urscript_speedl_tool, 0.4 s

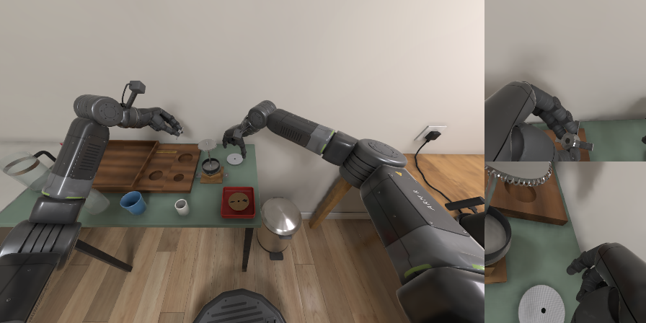R -25 446 503, 0 100 0, -80 0 60, 59, tips 15 -4 125, 15 97 126, 6 43 74, -10 41 65, -21 39 59. L -230 338 487, 60 79 14, 23 0 -97, 14, tips 14 -32 125, 23 -60 125, 6 -62 126, -11 -43 56, -22 -42 51. Base. Camera 499, 1 71 70, 100 -2 0

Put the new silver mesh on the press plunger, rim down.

speedl(in_tool([0.004, -0.008, 0.065, -0.04, 0.01, 0.06]), a=5) # right
rq_move(103) # right
set_thumb([0.000, 0.002, 0.000]) # right
set_index([0.000, -0.006, 0.000]) # right
set_middle([0.000, 0.002, -0.001]) # right
set_ring([0.000, -0.002, 0.002]) # right
set_little([0.000, 0.000, 0.004]) # right
speedl(in_tool([0.000, 0.000, 0.000, 0.00, 0.00, 0.00]), a=5) # left
rq_move(254) # left
set_thumb([0.000, 0.000, 0.000]) # left
set_index([0.000, 0.000, 0.000]) # left
set_middle([0.000, 0.000, 0.000]) # left
set_ring([0.000, 0.000, 0.000]) # left
set_little([0.000, 0.000, 0.000]) # left
set_base([0.000, 0.000, 0.000])
